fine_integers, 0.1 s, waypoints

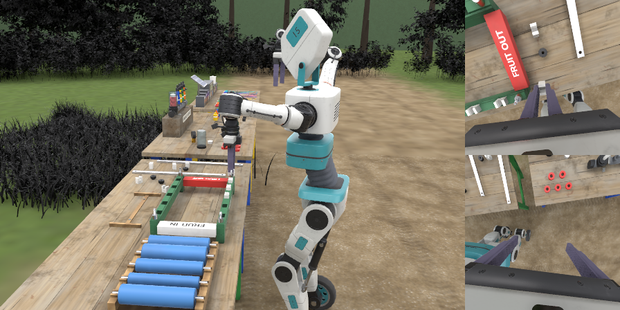R 310 -403 427, 0 0 -100, 0 -100 0, 128. L 366 178 94, 0 0 -100, 14 -99 0, 17. Base. Camera -284 1879 721, 34 -89 -29, -93 -36 1
30997,-40290,42706,-31409,-9,8,12800,36565,17837,9368,31311,2166,28,1714,0,0,0

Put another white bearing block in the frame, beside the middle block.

30929,-40283,42704,-31410,-8,4,12800,36189,18738,14074,31332,2177,-36,15,0,1,1
